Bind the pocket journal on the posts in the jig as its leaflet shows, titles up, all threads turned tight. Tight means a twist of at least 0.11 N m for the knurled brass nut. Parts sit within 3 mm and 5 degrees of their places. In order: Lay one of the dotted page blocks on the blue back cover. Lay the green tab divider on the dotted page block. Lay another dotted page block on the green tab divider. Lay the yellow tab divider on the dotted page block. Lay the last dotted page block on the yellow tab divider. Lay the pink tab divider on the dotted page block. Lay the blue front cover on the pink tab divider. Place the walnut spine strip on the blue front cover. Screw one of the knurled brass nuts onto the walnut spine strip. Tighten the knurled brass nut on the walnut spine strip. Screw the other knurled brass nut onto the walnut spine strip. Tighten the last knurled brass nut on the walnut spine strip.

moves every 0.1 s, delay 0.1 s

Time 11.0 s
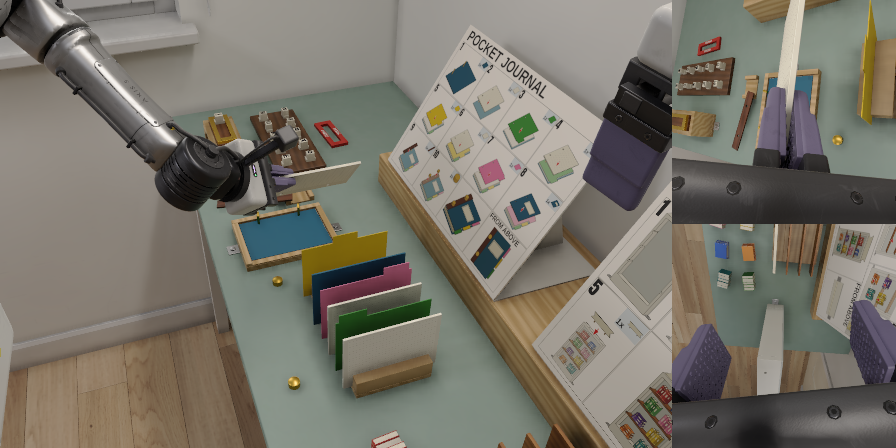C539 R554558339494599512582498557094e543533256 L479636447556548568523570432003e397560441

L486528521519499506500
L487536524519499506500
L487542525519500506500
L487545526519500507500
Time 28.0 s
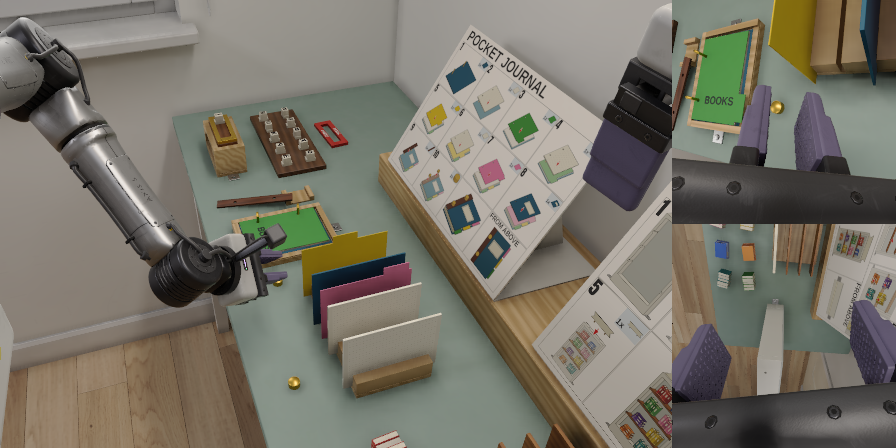C539 R554558339494599512582498557094e543533256 L478665429558556559527555421022e401585437

L518493475482500494500
L518493475482500494500
L518493474482501494500
L519493474482501493500
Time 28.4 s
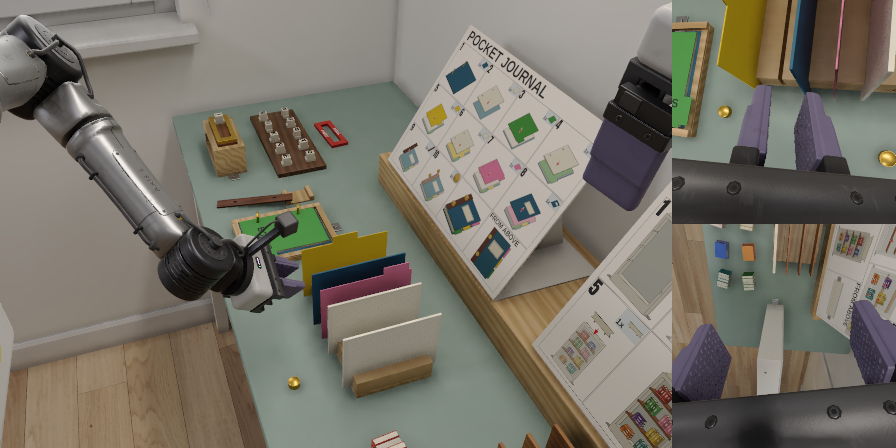C539 R554558339494599512582498557094e543533256 L485662418564564543531531410022e402585437

L518493475482500494500
L517493476483500494500
L514493480486500495497
L511496486489500496497
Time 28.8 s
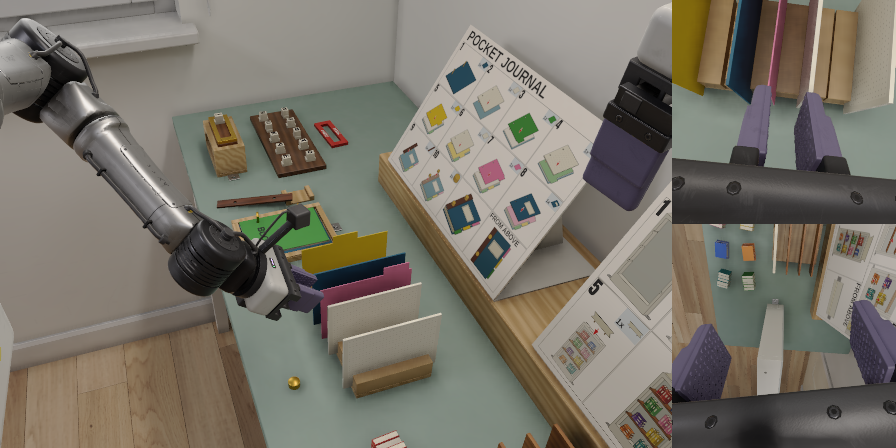C539 R554558339494599512582498557094e543533256 L491660410569566529532508406022e403586437

L506498491493500498497
L503499496497500499497
hold
hold
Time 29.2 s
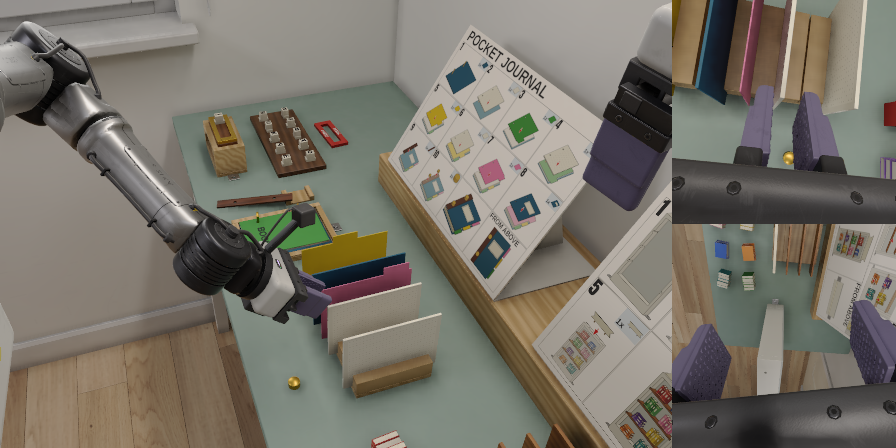C539 R554558339494599512582498557094e543533256 L494659406570567524533500405019e404587437

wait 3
L505505503
L512512505
L518517506
L520519506
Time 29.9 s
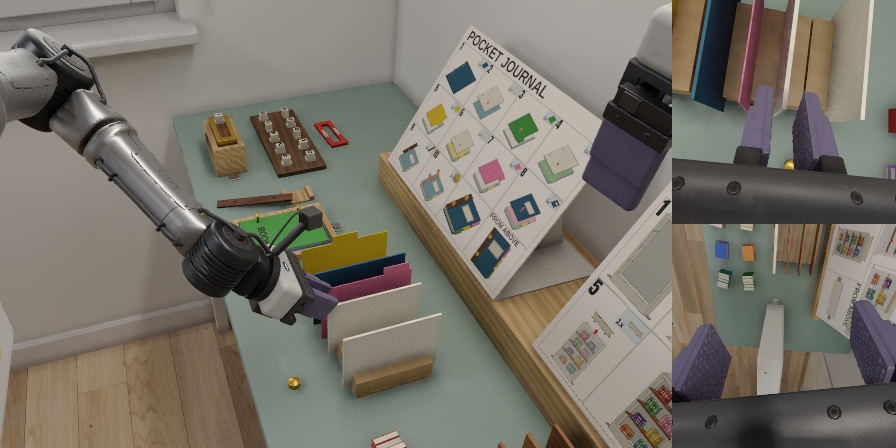C539 R554558339494599512582498557094e543533256 L498663408570567524533500405019e406591435

L518517506
L514513505
L508507503
L503503501
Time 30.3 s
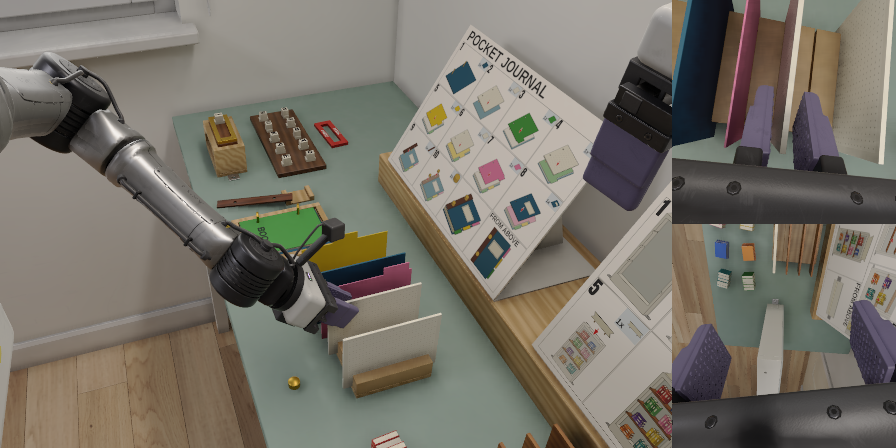C539 R554558339494599512582498557094e543533256 L504668410570567524532500405019e410596433

hold
L499500500500500500481
hold
hold
hold
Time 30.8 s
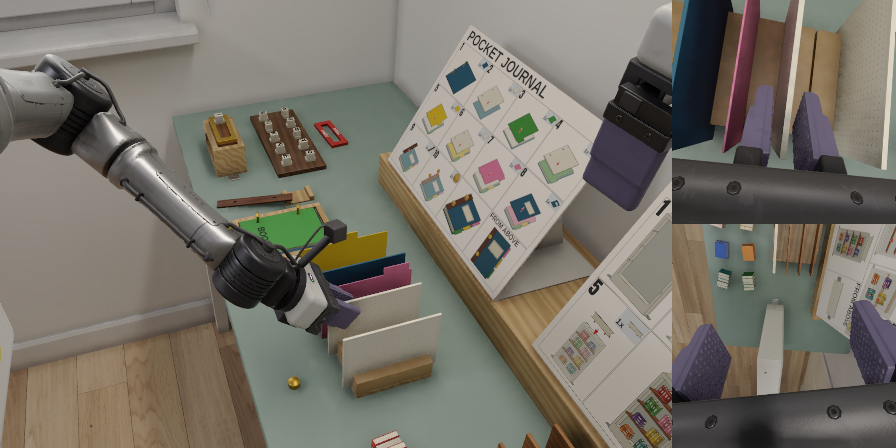C539 R554558339494599512582498557094e543533256 L504668410570567524532500405016e410596433

hold
hold
hold
hold
L500492500
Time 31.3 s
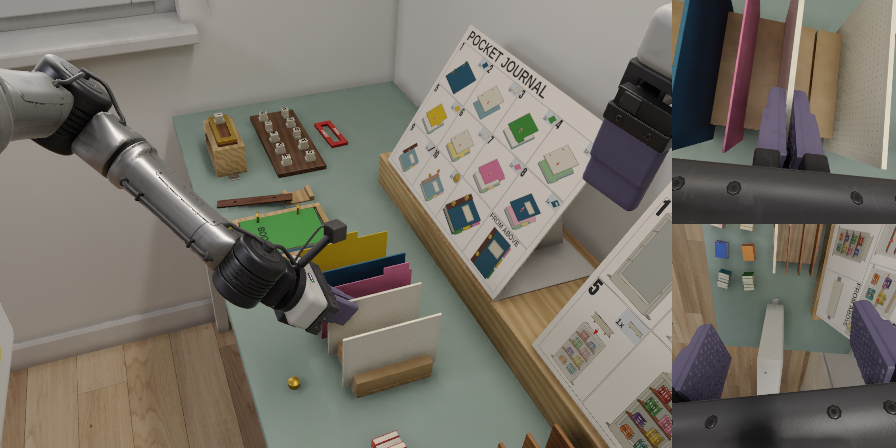C539 R554558339494599512582498557094e543533256 L504668410570567524532500405003e410596433

L500482500
L500468500
L500460500
L500455500
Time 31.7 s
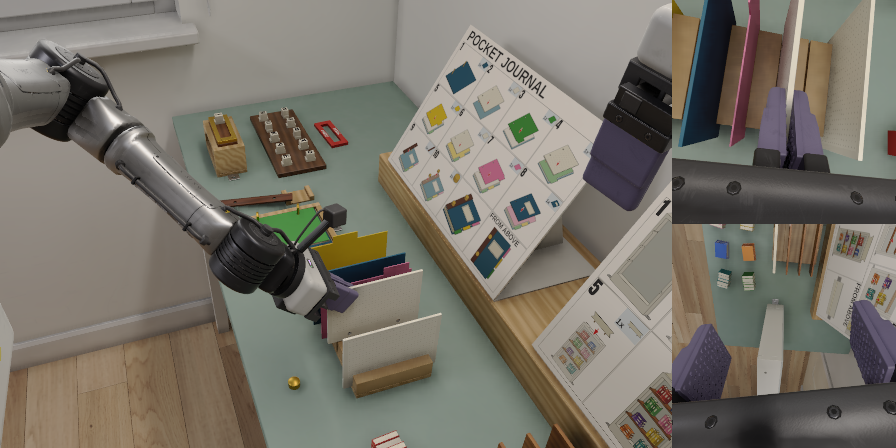C539 R554558339494599512582498557094e543533256 L503657410570567524533500405003e409589436

L501457501
L501467501
L500478500
L500489499
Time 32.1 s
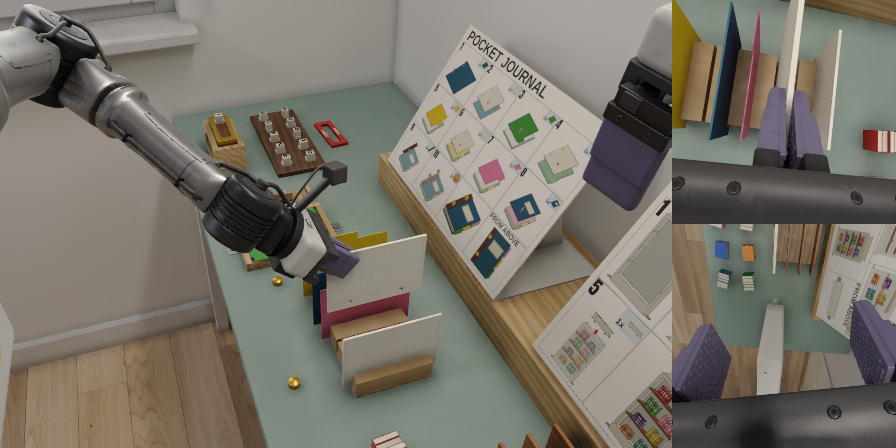C539 R554558339494599512582498557094e543533256 L504643410570567524532500405003e407581439

hold
hold
hold
L500489500
L499478501501500500500
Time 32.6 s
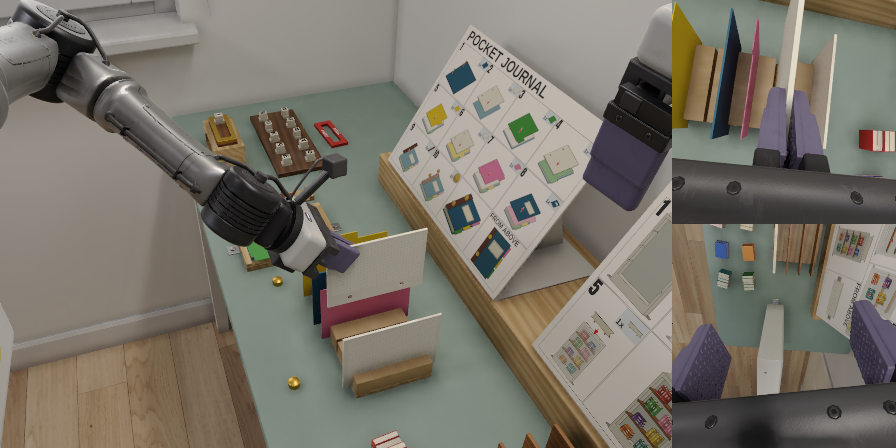C539 R554558339494599512582498557094e543533256 L504642410570567524533500405003e407580439

L494471509506500502500
L488473517511500504500
L483482523516500505500
L480492526518500506500
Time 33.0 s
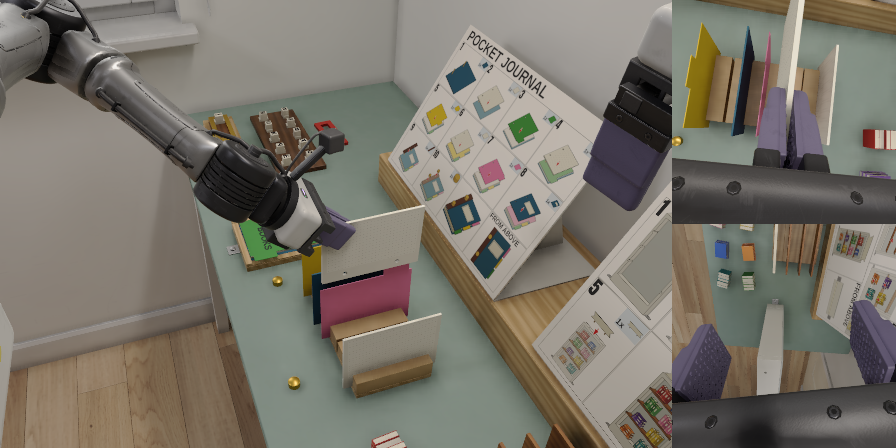C539 R554558339494599512582498557094e543533256 L500631414568567531532510406003e404571441

L479498527519500507500
L478499528520500507500
L478498528520500507500
L478498527519500506500
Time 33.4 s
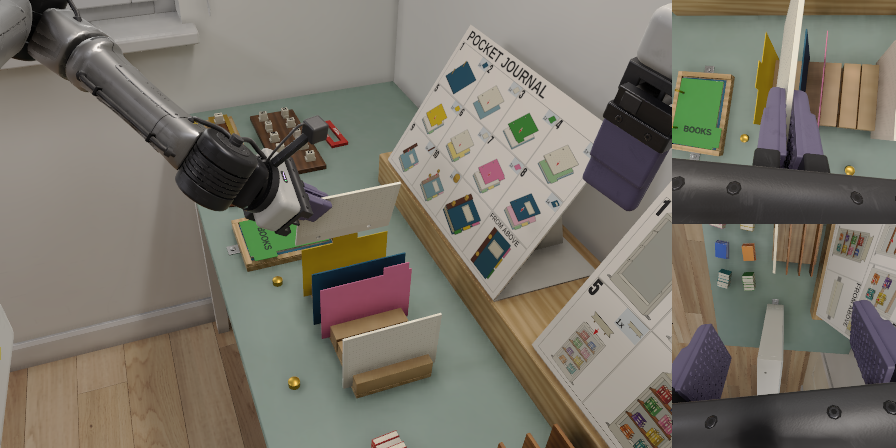C539 R554558339494599512582498557094e543533256 L492630426562562548530539413003e400565441

L479498528519500506500
L479500528520500507500
L480506529520500507500
L480514529519500507500
